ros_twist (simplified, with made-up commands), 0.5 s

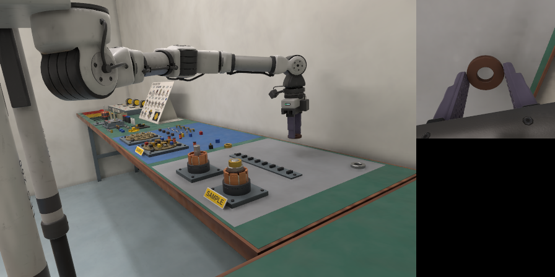R 876 138 79, 1 1 -100, 88 47 1, 45. Base. Camera 224 -599 305, 40 89 -23, 90 -42 -8

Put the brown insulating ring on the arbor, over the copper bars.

twist: {linear: {x: -0.247, y: 0.026, z: 0.100}, angular: {x: 0.00, y: 0.01, z: 0.00}}
gripper: {position: 0.040}
cmd_vel: {linear: {x: 0.000, y: 0.000}, angular: {z: 0.000}}
